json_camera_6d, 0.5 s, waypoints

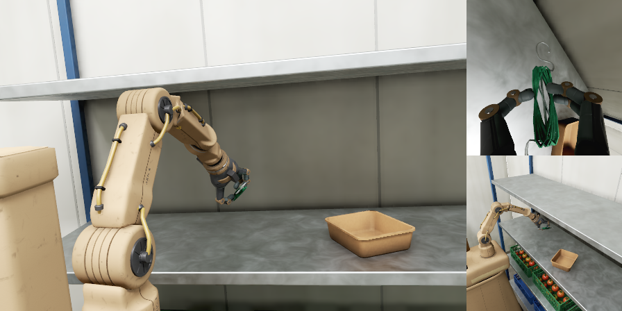R 12 96 984, 37 59 72, 59 -75 30, 20, tips 0 -21 108, 10 9 107, -10 18 110. Camera 1390, -8 -99 -14
{"arm": {"position": [0.012, 0.096, 0.984], "rotation": [-0.713, -0.318, 0.625, 0.595, -0.746, 0.299], "gripper": 0.020, "thumb": [0.000, -0.021, 0.108], "index": [0.010, 0.009, 0.107], "middle": [-0.010, 0.018, 0.110]}}

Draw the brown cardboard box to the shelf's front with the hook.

{"arm": {"position": [0.110, 0.082, 0.913], "rotation": [-0.719, -0.139, 0.681, 0.516, -0.763, 0.390], "gripper": 0.006, "thumb": [0.000, -0.015, 0.106], "index": [0.010, 0.010, 0.107], "middle": [-0.010, 0.010, 0.107]}}
